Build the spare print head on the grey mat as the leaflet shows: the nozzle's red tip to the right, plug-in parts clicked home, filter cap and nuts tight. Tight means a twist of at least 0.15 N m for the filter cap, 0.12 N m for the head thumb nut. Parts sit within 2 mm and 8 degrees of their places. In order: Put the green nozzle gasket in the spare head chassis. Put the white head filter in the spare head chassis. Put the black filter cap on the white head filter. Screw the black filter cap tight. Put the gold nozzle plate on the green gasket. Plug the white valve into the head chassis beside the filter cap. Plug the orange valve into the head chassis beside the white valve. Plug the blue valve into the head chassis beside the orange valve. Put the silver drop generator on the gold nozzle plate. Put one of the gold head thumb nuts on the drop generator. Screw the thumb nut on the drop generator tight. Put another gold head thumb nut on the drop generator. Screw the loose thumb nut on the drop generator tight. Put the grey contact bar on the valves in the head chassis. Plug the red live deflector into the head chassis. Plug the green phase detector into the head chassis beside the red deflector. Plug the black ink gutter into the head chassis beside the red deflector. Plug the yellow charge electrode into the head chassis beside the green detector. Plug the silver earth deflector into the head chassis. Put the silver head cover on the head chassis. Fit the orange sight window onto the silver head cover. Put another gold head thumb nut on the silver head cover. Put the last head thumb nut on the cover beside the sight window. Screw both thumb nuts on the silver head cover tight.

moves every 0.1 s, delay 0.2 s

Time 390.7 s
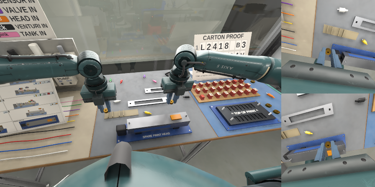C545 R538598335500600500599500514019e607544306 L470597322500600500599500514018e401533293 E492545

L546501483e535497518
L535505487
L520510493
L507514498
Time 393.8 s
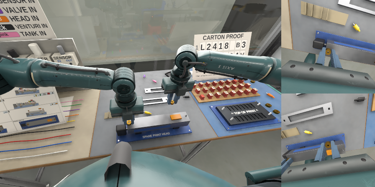C545 R542597331500600501599500514019e613544301 L491605313500600500599500515018e418536302 E492545

R521508482
R509514493
R502512499
R501505500
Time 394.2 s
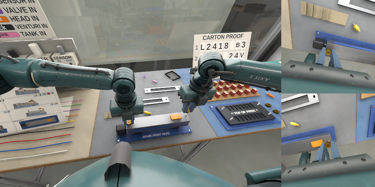C545 R553599322499600500599500514019e621544291 L490605313500600500599500515018e417536302 E492545

hold
R500501501
hold
R500500500
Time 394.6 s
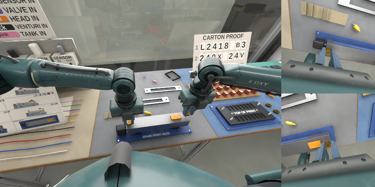C545 R553601322500600500599500514019e621545291 L490605313500600500599500515018e418536302 E492545

hold
hold
hold
hold
